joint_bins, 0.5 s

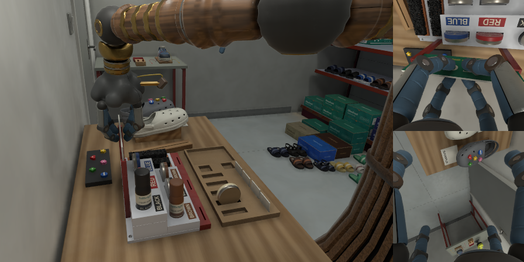R joints 83 90 -71 127 79 -96 83, 591 -475 415, 37 -17 -91, 67 -63 39, 195, tips 0 -110 179, 109 0 179, 0 109 179, -109 0 179. L joints 25 89 -96 74 94 -74 18, 831 61 208, 7 -18 -98, -86 48 -15, 23, tips 0 21 179, 21 0 179, 0 -21 178, -21 0 178. Torso joints 368. Camera 646 774 531, -3 -91 -40, -100 2 3

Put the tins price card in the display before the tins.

128 130 130 127 130 127 128 255 128 128 128 128 128 128 128 128 128 128 128 128 131 143 133 138 136 120 120 30 128 128 128 128 128 128 128 128 128 128 128 128 123
